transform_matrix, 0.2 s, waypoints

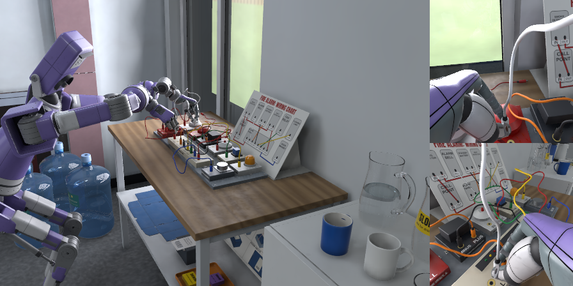R 648 72 911, 42 27 -87, 55 -83 1, 0, tips 15 37 125, 16 58 125, 6 45 64, -10 43 56. L 761 189 912, 21 -46 -86, -92 -40 -1, 0, tips 15 -37 124, 16 -58 126, 7 -45 64, -10 -43 56. Base. Camera 428 -1776 1552, 20 91 -36, 98 -22 1
right matrix: 0.720 0.552 0.421 0.648 0.481 -0.834 0.270 0.072 0.501 0.008 -0.866 0.911; gripper: 0.000; thumb: 0.015 0.037 0.125; index: 0.016 0.058 0.125; middle: 0.006 0.045 0.064; ring: -0.010 0.043 0.056
left matrix: 0.344 -0.915 0.210 0.761 -0.793 -0.403 -0.457 0.189 0.503 -0.009 -0.864 0.912; gripper: 0.000; thumb: 0.015 -0.037 0.124; index: 0.016 -0.058 0.126; middle: 0.007 -0.045 0.064; ring: -0.010 -0.043 0.056
base: 0.000 0.000 0.000

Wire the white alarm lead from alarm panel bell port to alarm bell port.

right matrix: 0.717 0.559 0.415 0.648 0.488 -0.829 0.274 0.072 0.498 0.006 -0.867 0.905; thumb: 0.016 0.046 0.121; index: 0.017 0.050 0.123; middle: 0.007 0.045 0.064; ring: -0.010 0.043 0.057
left matrix: 0.344 -0.915 0.209 0.761 -0.793 -0.402 -0.457 0.189 0.503 -0.008 -0.864 0.906; thumb: 0.016 -0.045 0.121; index: 0.017 -0.051 0.124
